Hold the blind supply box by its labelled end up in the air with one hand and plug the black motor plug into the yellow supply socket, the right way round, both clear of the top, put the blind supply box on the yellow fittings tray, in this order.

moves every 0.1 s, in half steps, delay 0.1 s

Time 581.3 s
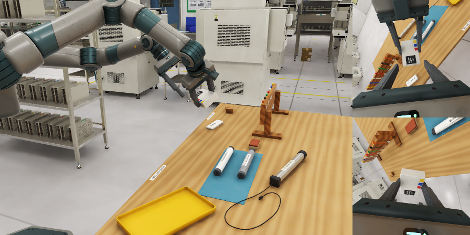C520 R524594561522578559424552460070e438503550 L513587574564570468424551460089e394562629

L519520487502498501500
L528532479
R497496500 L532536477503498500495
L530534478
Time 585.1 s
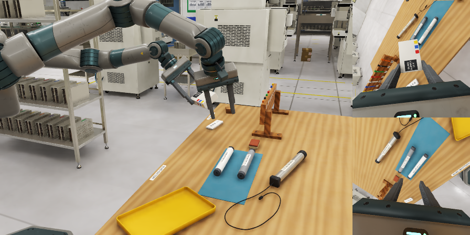C520 R536593498522593529402522504047e454506525 L521595569564570469424551460070e398562618

R550570371485544509487
R551576377485544509500
R550582381487544507487
R552588385485546506500
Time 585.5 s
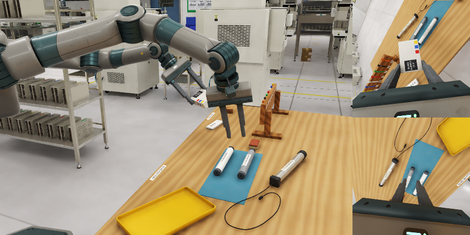C520 R545604478522596517405517525021e461520515 L521595569564570469424551460070e398562618

R550594391483548505500
R548598400485550503500
R545598413484550500500
R541596427484548500500
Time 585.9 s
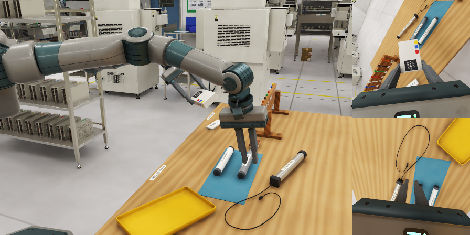C520 R553620462521598504414517548021e466536503 L521595569564571469424551460070e398562618

R533590447487540500497
R523578465491526498500
R515558481
R508534491
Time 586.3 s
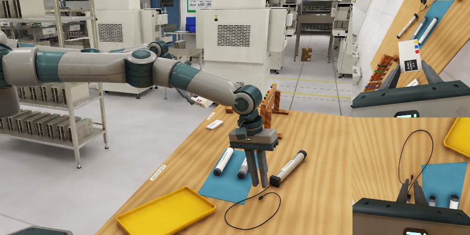C520 R558633455521598494423520561018e467550494 L521595569564571469424551460070e398562618

hold
hold
hold
hold
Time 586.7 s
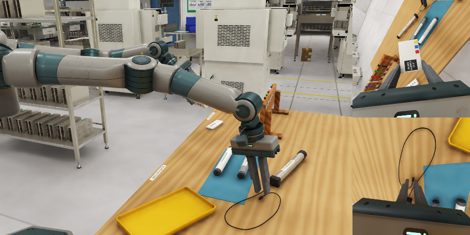C520 R559635454521598494424521561018e467552493 L521595569564570469424551460070e398562618

R479500488502500501497
R468504476503502503500
R467514474
R479524481503500503500
R490526490
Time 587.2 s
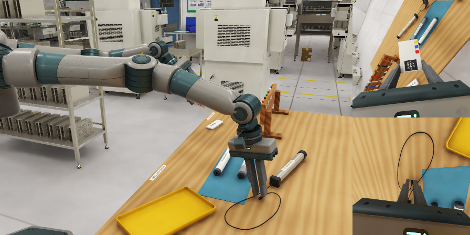C520 R555637451520598495424519562015e467552493 L521595569564570469424551460070e398562618

R495522496
R497512500500500500500
hold
hold
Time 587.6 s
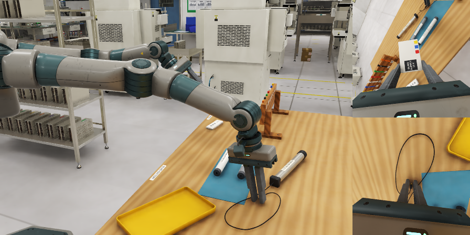C520 R555640450519598496423518562015e467554491 L521595569564570469424551460070e398562618

hold
hold
R499498504
R502496507
R509494515
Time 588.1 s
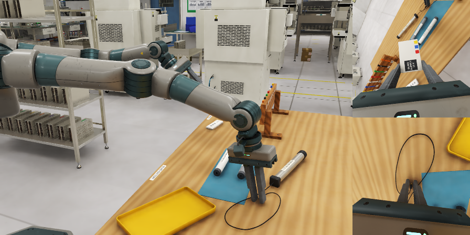C520 R555640450519598495423518562015e467554490 L520595569564570469424551460070e398562618

R514494521
R515494525
R513494526
R509498520
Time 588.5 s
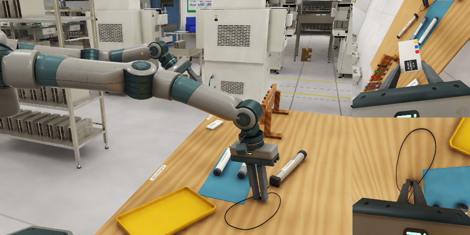C520 R558640453519598495423518562015e467556488 L521595569564571469424551460070e398562618

R503500515 L494496501
hold
hold
hold
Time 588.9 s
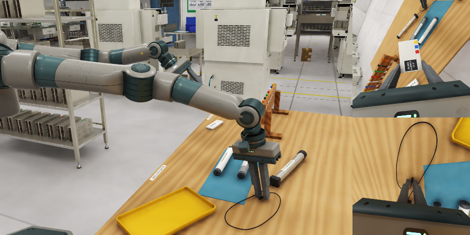C520 R559640455519598495423518562015e467557487 L520595569564570469424551460070e398562618

hold
R496498505501500498486
L497496500
hold
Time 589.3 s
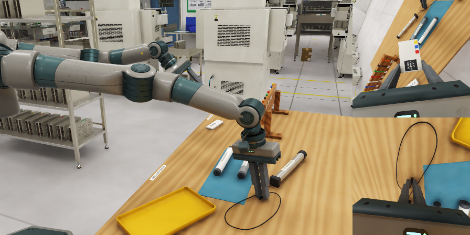C520 R559640456519598495423518562007e467557487 L520595569564570469424551460070e398562618

hold
hold
hold
R482480509500498500500 L496496499
R472466516502492501500 L494496498
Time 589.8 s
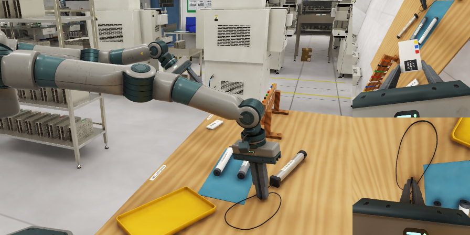C520 R559640456520598496423518562007e467556488 L521595569564571469424551460070e398562618

R462456521503478503500 L493496497
R460458521503466505500 L491496495
R461464520503456505500 L491496492500502497500
R462470518505450507500 L492496488498504496500
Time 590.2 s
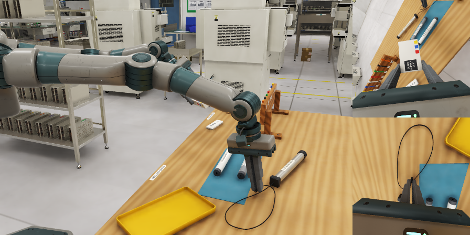C520 R554634459518598500415516550007e467549497 L520595568564570469424551460070e398563618

R464472519506448505500 L493496487497506495500
R462472521507446503500 L492496488493508492500
R462472521509446502500 L490494487495510491500
R461472523509446502500e499466492 L491494485493510489500
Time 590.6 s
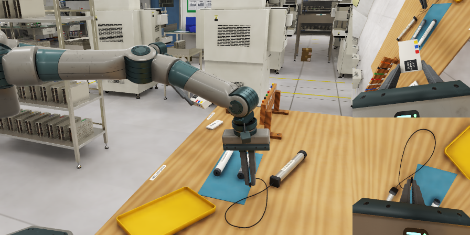C520 R549631462515598509404512525007e467543498 L519595566565568466424553462070e397565620

R460472521510446500500e498468493 L490494484493510489500
R458472523510446500500 L489496481493510489500
R457474522510446498500 L489494481493510489500
R457474524510446498500 L489494481493510489500
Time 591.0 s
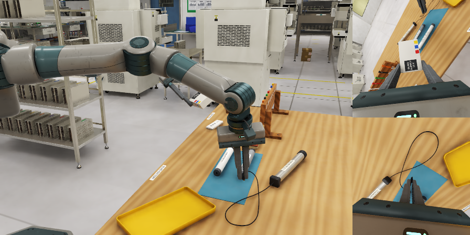C520 R544627465511598517401512497007e467537499 L519595563567563460425556464070e395569622

R456474523511448496500 L488494480493510489500
R456474523512448494500 L488496480493510489500
R456476523512448494500 L486496479493510489500
R456476523513448493500 L488496477492510488500
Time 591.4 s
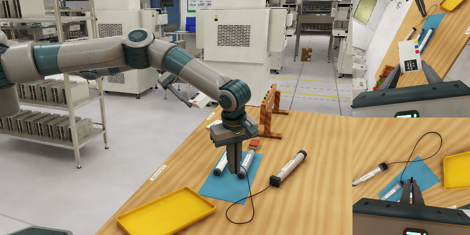C520 R538623468508596526406516471007e466532500 L517595560568558455427559466070e394572623

R454478525513448493500 L488496477492510488500
R454478525513448490500 L486496479494510488500
R453478523513448490500 L486494479494510488500
R453478523514448489500 L486496476494510488500
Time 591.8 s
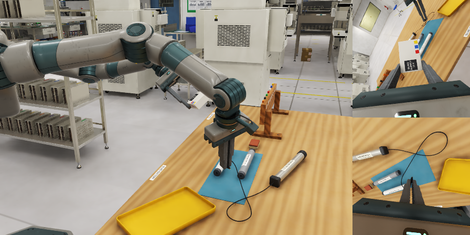C520 R531621472504594534418523447007e466527500 L516595557568552449428562468070e392576624

R453478523516448487500 L486496476492510488500
R453478526516450487500 L485496475492510488500
R454480525515450484500 L486496476493510489500
R453480526515450484500 L485498475493508489500
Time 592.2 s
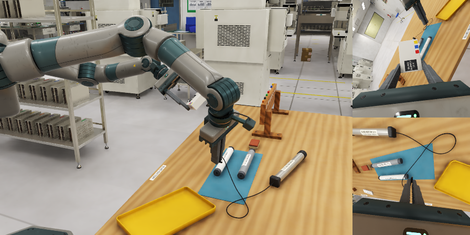C520 R524618476500591542437533430007e465523500 L514595553568546444431565469070e391580624

R453480526517450483500 L486496476494508488500e493530487
R453480526517452483500 L485496475494508488500
R453480526517452483500 L485496475493510487500
R454480525518452481500 L485494475493510487500
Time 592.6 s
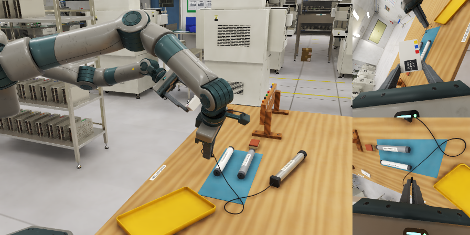C520 R518615480497587549461544419007e464518499 L513595549568541439433568471070e389585623

R454482525519452479500 L485498475493508487500
R456482526519454479500e496480479 L486498476494508488500
R456482526520454478500e496482479 L485498475493508489500
R456484526520456478500 L485496475493508489500
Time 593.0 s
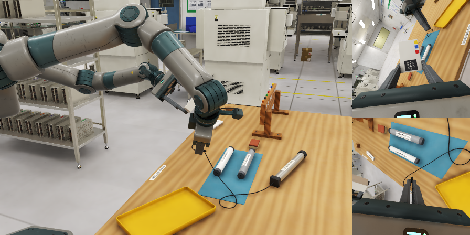C520 R511613483493582556487555418007e463514497 L511595545568534435436572471070e388589622

R457484527522456476500 L486496476493508487500
R457484527520456475500 L485496477493508487500
R459484526521458474500 L485498477493508487500
R460484527521458474500 L485496477493508487500
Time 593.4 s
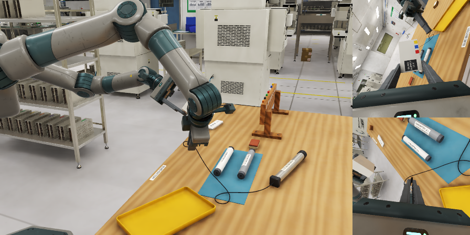C520 R505611487490577563513564424007e462511495 L509595542567528431440575472070e387593620

R460484527523458472500 L485496477493508487500
R463484527523458472500 L486498479494508488500
R463484527524460470500 L486498479494508488500
R463486527524462470500 L485498480492508488500
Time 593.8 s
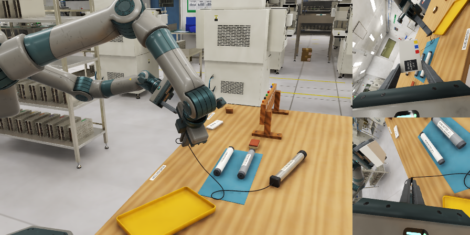C520 R500609491486571569539568438007e461509492 L508595538565521427444578472070e385597618

R465486528524462470500 L487498481492506488500
R467486528525464469500 L487498481493506487500
R470486527525464469500 L487500481493506487500
R470488527526464467500 L487498481493508487500
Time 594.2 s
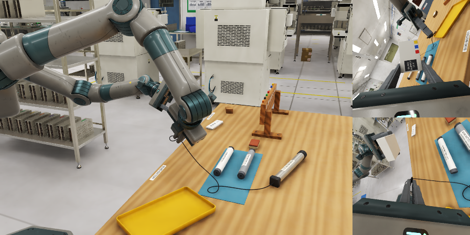C520 R495608496483564575560567457007e461507489 L506596535564514424448580471070e384601614

R471488526525466466500 L487500484493508487500
R473488527525466466500e507516498 L489498486493506487500
R476488527526468465500e507518501 L487498487493506487500
R477488528528468466500 L487498487493506487500
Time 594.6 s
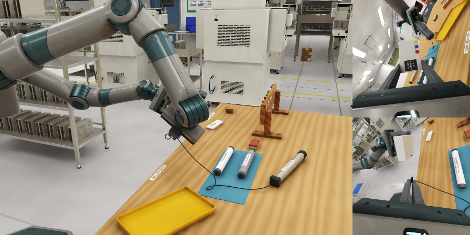C520 R491606499479557580578559478007e461507487 L505596533562507422452583470070e382604610

R480488528528470466500 L489498488493506487500
R482490529525474469500 L489500488493506487500
R482490535519480477500 L489502488493506489500
R484490541511488486500 L489504488493506489500
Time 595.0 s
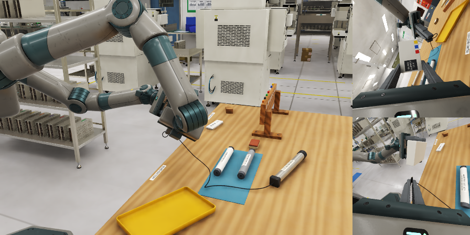C520 R489605504476549584588547498007e461508485 L504596531559500419457585469070e381607605

R488492534 L491504492
L493502497
hold
hold
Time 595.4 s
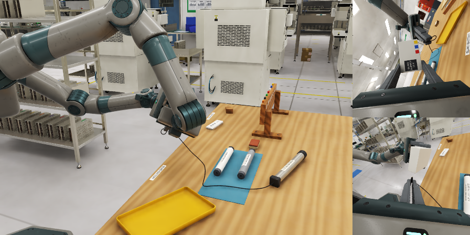C520 R488604508475548584590544501007e461507487 L503597530558497418459585468070e381608603

hold
hold
hold
R501492506497504497500
R504486508495508496500
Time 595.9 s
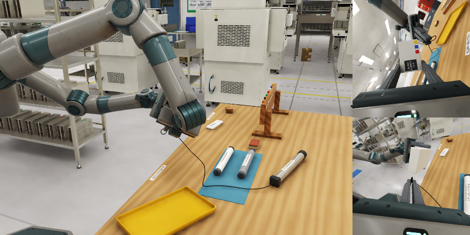C520 R488604508476548584590544501007e461507487 L503598530558497418459585468070e381608603

R505482509494510495500e493480525
R504480511494510495500e492482535
R504486508
R501490506497504497500
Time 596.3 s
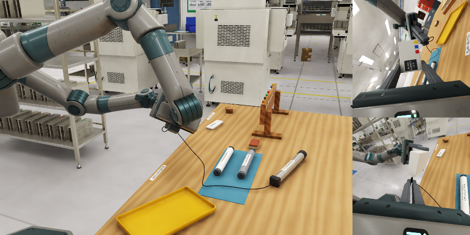C520 R489602510481552584591542495007e459503491 L503598530558497418459585468070e381608603

hold
hold
hold
hold
hold
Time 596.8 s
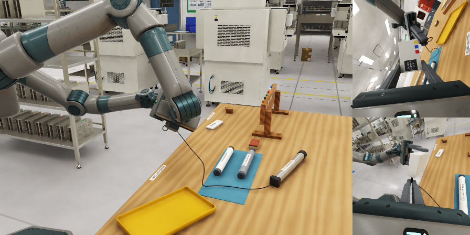C520 R489602510482552583591541494007e459503492 L503598530558497418459585468070e381608603

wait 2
R500494503
R502490504
R503488505
R503486505
R503484505499498502500
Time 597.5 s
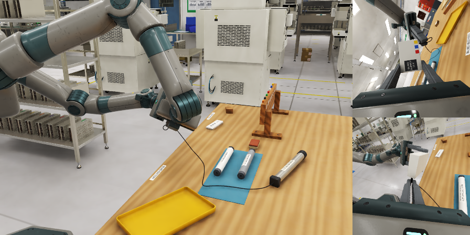C520 R490601510482552583591541494007e459502493 L503597530558497419459585467070e381608603

R503482505
R505482507
R505482507498500499500
R505482507
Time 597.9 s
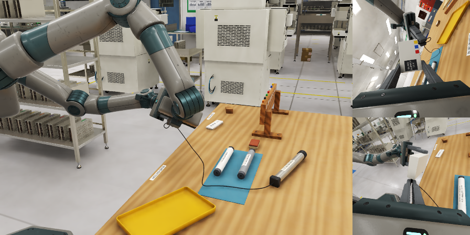C520 R491599511480553582591542494007e458501494 L504597530559496419459585466070e381609603

R505480507
R505480509
R507478511
R507478511501500498500
